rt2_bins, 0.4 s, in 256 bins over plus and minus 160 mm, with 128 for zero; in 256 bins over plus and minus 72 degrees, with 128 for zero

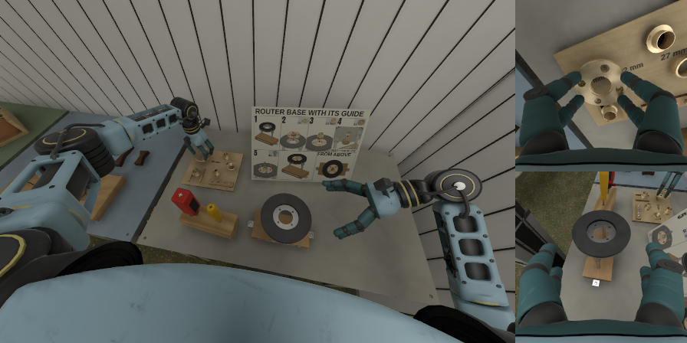R 319 -158 222, -14 81 -57, 98 17 0, 112, tips 19 -66 131, 19 66 131, -19 66 131, -19 -66 131. L 552 337 63, -1 0 -100, -35 -94 0, 49, tips 19 32 131, 19 -33 131, -19 -32 131, -19 32 131. Base. Head 10 57. Camera 122 13 652, 53 9 -84, 17 -98 0

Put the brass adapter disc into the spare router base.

0 128 128 128 128 128 128 0 128 128 128 128 128 128 128 128 128 128 128 128 124 123 134 128 128 128 178 128 128 128 128 128 128 128 128 128 128 128 128 128 128 128 128 128
